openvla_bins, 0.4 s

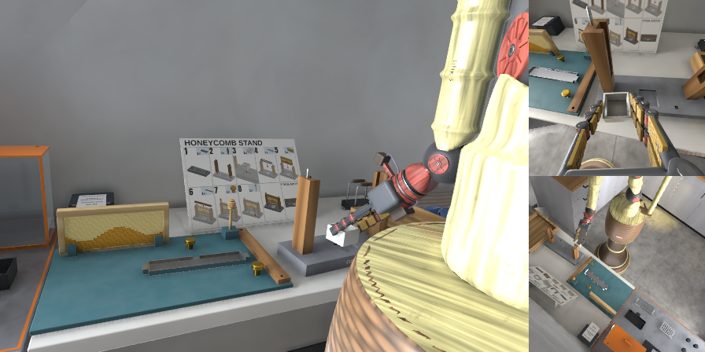R 193 118 800, -47 52 71, 81 -7 59, 53. Base. Camera 1272, 7 -97 -24

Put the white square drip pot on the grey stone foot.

156 135 191 128 147 132 84 128 128 128
